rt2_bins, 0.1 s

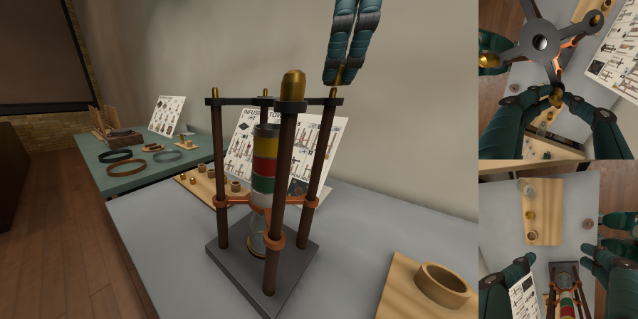R 399 -99 1064, 1 -1 -100, -100 4 -1, 68, tips 0 -43 145, 12 42 147, -12 42 146. L 453 135 1099, -4 0 -100, 93 37 -3, 13, tips 0 14 145, 12 -16 146, -12 -15 147. Base. Head 43 23. Camera 176 63 1074, 67 63 -39, 68 -73 0

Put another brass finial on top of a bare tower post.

0 128 128 128 128 128 128 117 128 128 128 128 128 128 128 128 128 128 128 125 128 128 128 255 128 128 128 128 128 128 128 128 128 128 128 128 128 128
